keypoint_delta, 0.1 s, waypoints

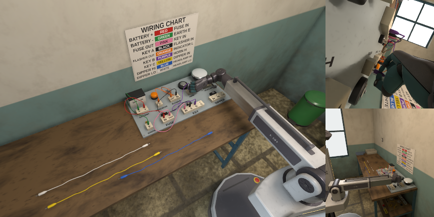R 155 781 855, -82 38 43, -47 0 -88, 0, tips 18 37 105, 19 55 103, 7 32 70, -8 29 64, -17 31 57. Base. Camera 841, -2 76 65, 100 3 0

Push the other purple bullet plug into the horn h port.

R498511500500501500500501500t505527479i506479479m500500501r499500499l501500501 B500500500
